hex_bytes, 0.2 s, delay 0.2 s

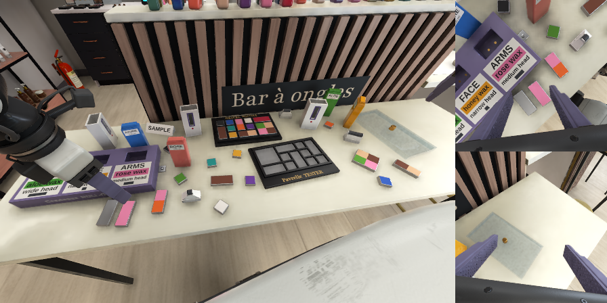R 618 250 383, 43 79 44, 72 0 -70, 128. L -263 344 194, 6 99 11, 88 0 -48, 71. Base. Camera 430, 0 74 67, 100 0 0

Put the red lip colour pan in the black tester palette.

8008008008008008000007DC7F180C8006A7932717800800800
